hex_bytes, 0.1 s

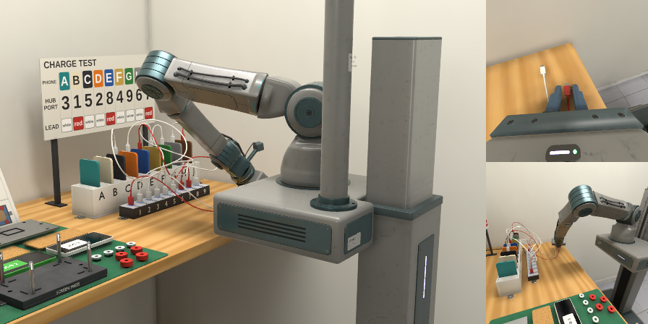R 78 482 1853, 57 67 47, 64 0 -77, 21. Base. Camera 503, 0 20 98, 100 0 0

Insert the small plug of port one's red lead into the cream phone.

7FD80380D800800800CE7800800800
